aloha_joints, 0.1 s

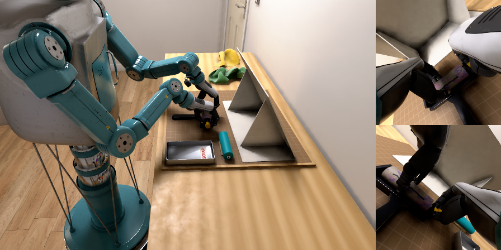R joints 28 0 -51 93 -22 -77 54, 500 11 41, 21 -1 -98, 98 -2 21, 10, tips 16 34 123, 20 58 124, 4 61 125. L joints 31 12 -33 98 11 -86 35, 504 106 44, -14 -7 -99, -99 2 14, 29, tips 15 -24 124, 21 -67 125, 4 -67 125. Torso joints 329. Camera 368 -809 638, 5 81 -59, 100 -6 0
[0.548, 0.208, -0.575, 1.715, 0.193, -1.508, 0.610, 0.30, 0.015, -0.024, 0.124, 0.021, -0.067, 0.125, 0.004, -0.067, 0.125, 0.494, -0.002, -0.891, 1.625, -0.385, -1.349, 0.944, 0.11, 0.016, 0.034, 0.123, 0.020, 0.058, 0.124, 0.004, 0.061, 0.125, 0.329]

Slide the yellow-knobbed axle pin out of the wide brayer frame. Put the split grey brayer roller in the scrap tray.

[0.539, 0.232, -0.558, 1.728, 0.213, -1.503, 0.597, 0.14, 0.018, -0.056, 0.112, 0.021, -0.046, 0.118, 0.004, -0.056, 0.121, 0.505, -0.034, -0.901, 1.586, -0.399, -1.347, 0.955, 0.00, 0.016, 0.047, 0.119, 0.021, 0.052, 0.122, 0.005, 0.053, 0.122, 0.329]
